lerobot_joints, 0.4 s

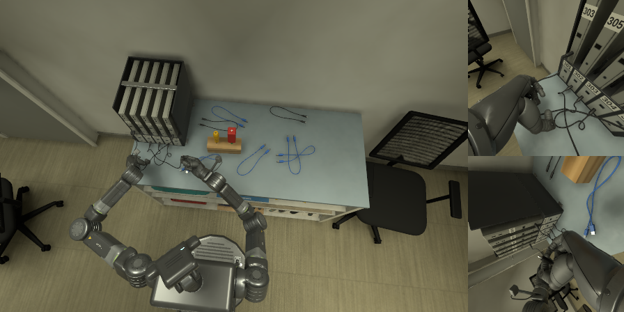R joints 54 2 -42 98 42 -54 143, 551 175 220, 16 95 26, 60 11 -79, 0, tips 18 34 106, 19 55 108, 7 45 63, -10 43 56, -22 42 51. L joints 65 67 -51 110 44 -85 123, 564 391 110, 49 -30 -82, -29 -94 17, 18, tips 17 -23 107, 17 -70 108, 6 -43 75, -10 -40 66, -21 -39 59. Torso joints 195. Base. Camera 159 -123 1354, 35 3 -93, 11 -99 1
{"right_j1.pos": 54.4, "right_j2.pos": 2.1, "right_j3.pos": -41.7, "right_j4.pos": 98.2, "right_j5.pos": 41.5, "right_j6.pos": -53.5, "right_j7.pos": 142.6, "right_grip.pos": 0, "right_thumb_x.pos": 17.6, "right_thumb_y.pos": 34.4, "right_thumb_z.pos": 106.4, "right_index_x.pos": 18.8, "right_index_y.pos": 54.6, "right_index_z.pos": 107.6, "right_middle_x.pos": 6.6, "right_middle_y.pos": 44.9, "right_middle_z.pos": 62.9, "right_ring_x.pos": -10.0, "right_ring_y.pos": 43.2, "right_ring_z.pos": 56.0, "right_little_x.pos": -22.0, "right_little_y.pos": 42.0, "right_little_z.pos": 51.2, "left_j1.pos": 65.5, "left_j2.pos": 66.7, "left_j3.pos": -50.8, "left_j4.pos": 109.9, "left_j5.pos": 43.6, "left_j6.pos": -85.4, "left_j7.pos": 122.6, "left_grip.pos": 19, "left_thumb_x.pos": 16.6, "left_thumb_y.pos": -23.3, "left_thumb_z.pos": 106.5, "left_index_x.pos": 17.1, "left_index_y.pos": -70.1, "left_index_z.pos": 107.9, "left_middle_x.pos": 5.8, "left_middle_y.pos": -43.2, "left_middle_z.pos": 74.6, "left_ring_x.pos": -9.9, "left_ring_y.pos": -40.5, "left_ring_z.pos": 65.9, "left_little_x.pos": -21.4, "left_little_y.pos": -39.0, "left_little_z.pos": 59.5, "t1.pos": 195.4, "forward.pos": 0.0, "left.pos": 0.0, "turn_left.pos": 0.0}

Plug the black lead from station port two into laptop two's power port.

{"right_j1.pos": 54.5, "right_j2.pos": 2.1, "right_j3.pos": -41.7, "right_j4.pos": 98.1, "right_j5.pos": 41.5, "right_j6.pos": -53.5, "right_j7.pos": 142.6, "right_grip.pos": 0, "right_thumb_x.pos": 18.7, "right_thumb_y.pos": 40.4, "right_thumb_z.pos": 103.9, "right_index_x.pos": 20.0, "right_index_y.pos": 48.4, "right_index_z.pos": 103.7, "right_middle_x.pos": 6.6, "right_middle_y.pos": 44.2, "right_middle_z.pos": 62.6, "right_ring_x.pos": -10.1, "right_ring_y.pos": 43.5, "right_ring_z.pos": 55.9, "right_little_x.pos": -21.6, "right_little_y.pos": 42.0, "right_little_z.pos": 51.1, "left_j1.pos": 59.5, "left_j2.pos": 74.9, "left_j3.pos": -40.5, "left_j4.pos": 109.5, "left_j5.pos": 76.7, "left_j6.pos": -63.9, "left_j7.pos": 112.5, "left_grip.pos": 19, "left_thumb_x.pos": 16.8, "left_thumb_y.pos": -23.4, "left_thumb_z.pos": 106.6, "left_index_x.pos": 16.9, "left_index_y.pos": -70.5, "left_index_z.pos": 107.9, "left_middle_x.pos": 5.8, "left_middle_y.pos": -43.1, "left_middle_z.pos": 74.6, "left_ring_x.pos": -9.9, "left_ring_y.pos": -40.7, "left_ring_z.pos": 65.2, "left_little_x.pos": -20.8, "left_little_y.pos": -38.8, "left_little_z.pos": 59.1, "t1.pos": 195.4, "forward.pos": 0.1, "left.pos": -0.1, "turn_left.pos": 0.0}
